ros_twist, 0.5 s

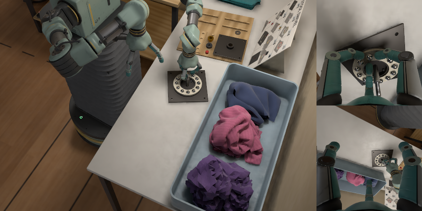R 444 -182 1117, 0 0 -100, 0 100 0, 142, tips 0 -82 147, 71 41 147, -71 41 147. L 528 69 812, 0 0 -100, 76 65 0, 28, tips 0 22 132, 19 -11 133, -19 -11 133. Base. Camera 987 -871 2110, -31 46 -83, 84 54 -2

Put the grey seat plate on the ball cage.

right_twist: {linear: {x: 0.000, y: 0.000, z: 0.000}, angular: {x: 0.00, y: 0.00, z: 0.00}}
right_gripper: {position: 0.142}
right_thumb: {thumb_x: 0.000, thumb_y: 0.000, thumb_z: 0.000}
right_index: {index_x: 0.000, index_y: 0.000, index_z: 0.000}
right_middle: {middle_x: 0.000, middle_y: 0.000, middle_z: 0.000}
left_twist: {linear: {x: -0.001, y: 0.003, z: 0.084}, angular: {x: 0.00, y: 0.00, z: 0.00}}
left_gripper: {position: 0.028}
left_thumb: {thumb_x: 0.000, thumb_y: 0.000, thumb_z: 0.000}
left_index: {index_x: 0.000, index_y: 0.000, index_z: 0.000}
left_middle: {middle_x: 0.000, middle_y: 0.000, middle_z: 0.000}
cmd_vel: {linear: {x: 0.000, y: 0.000}, angular: {z: 0.000}}
